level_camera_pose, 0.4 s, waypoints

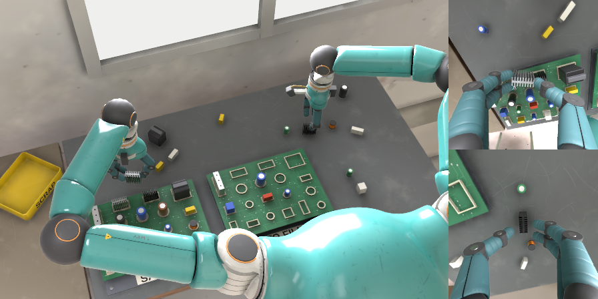R 250 1225 941, 0 100 1, -3 -1 100, 30, tips 0 -24 146, 12 23 147, -12 23 147. L -221 1179 734, -1 100 0, 100 1 -2, 33, tips 0 25 145, 12 -25 146, -12 -25 146. Base. Camera 1289, 0 83 56, 100 -1 0
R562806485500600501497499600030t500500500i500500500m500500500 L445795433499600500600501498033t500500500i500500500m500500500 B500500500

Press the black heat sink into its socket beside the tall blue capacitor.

Ri500500499 L467791438499600500600501507018t500495499i500504499m500505499
